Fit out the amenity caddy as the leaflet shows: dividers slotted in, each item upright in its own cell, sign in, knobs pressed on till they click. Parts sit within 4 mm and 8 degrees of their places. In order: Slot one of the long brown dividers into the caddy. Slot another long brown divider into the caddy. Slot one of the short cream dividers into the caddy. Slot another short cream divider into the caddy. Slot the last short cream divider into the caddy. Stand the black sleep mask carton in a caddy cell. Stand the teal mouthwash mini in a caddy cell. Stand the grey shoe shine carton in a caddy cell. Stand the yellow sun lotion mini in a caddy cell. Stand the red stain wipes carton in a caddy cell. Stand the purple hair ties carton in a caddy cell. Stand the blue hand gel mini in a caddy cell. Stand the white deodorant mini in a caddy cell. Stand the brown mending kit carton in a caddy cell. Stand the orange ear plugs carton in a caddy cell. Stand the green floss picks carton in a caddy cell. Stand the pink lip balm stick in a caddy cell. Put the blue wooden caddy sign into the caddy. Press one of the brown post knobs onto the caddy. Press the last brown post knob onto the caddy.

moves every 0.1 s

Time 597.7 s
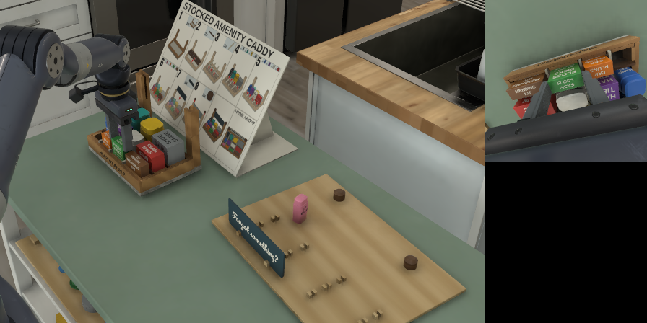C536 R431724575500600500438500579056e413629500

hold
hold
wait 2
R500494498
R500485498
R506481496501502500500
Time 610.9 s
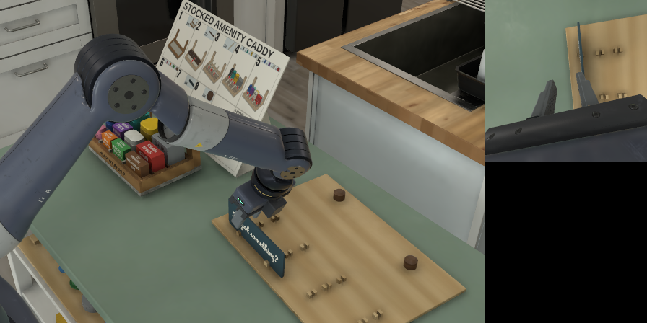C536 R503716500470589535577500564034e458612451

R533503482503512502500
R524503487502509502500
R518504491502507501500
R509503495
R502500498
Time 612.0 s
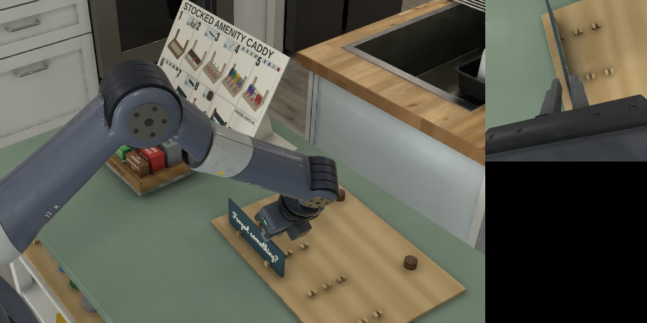C536 R514721495473586542584500554017e466619446

R499519499
R499516500
R500511500
R499505499
R499501499
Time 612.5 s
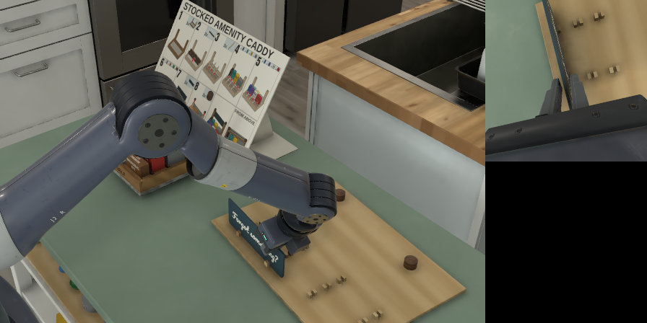C536 R514729495473586542584500554017e469623447

hold
hold
R499499500500500500483
hold
hold
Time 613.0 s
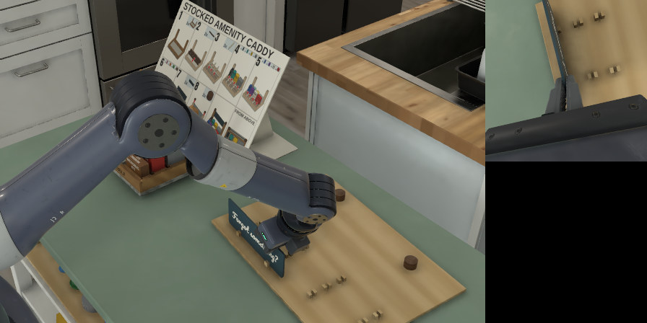C536 R513729495473587542584500554004e468623447

hold
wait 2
R499493499
R499482499
R497470502
R494462507
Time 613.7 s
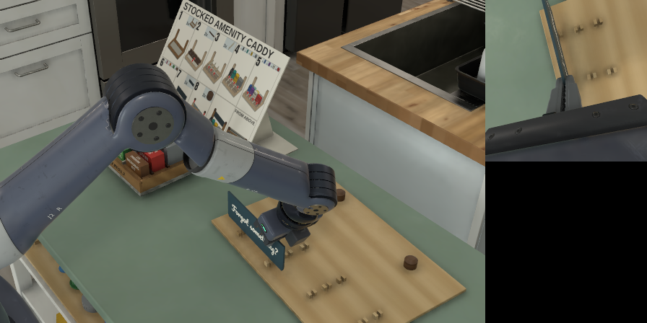C536 R513722495473587542584500554003e466619446

R489458516
R484457524501499501500
R479458533501498501500
R475462540
R472467544501498500500
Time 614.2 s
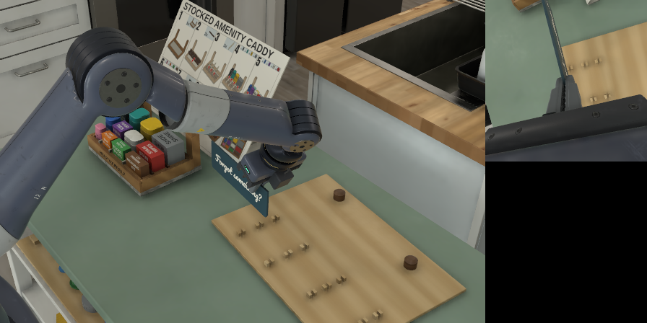C536 R504700510472586542583500555003e455608451

R471471546501498501500
R469475549501498501500
R468480550
R468482551502499500500
R468485550502498501500
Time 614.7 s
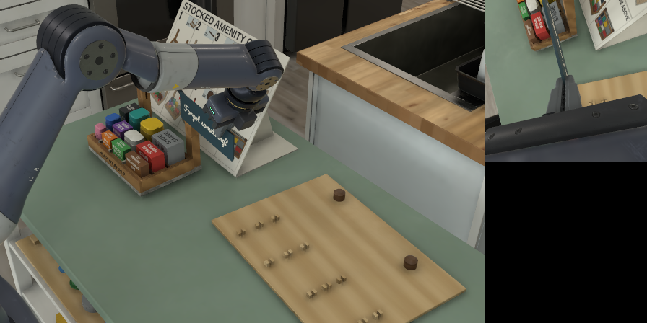C536 R489688534470586542582500558003e445605462

R467488552
R468491551501498501500
R469493550
R470495547502498500500
R472498543
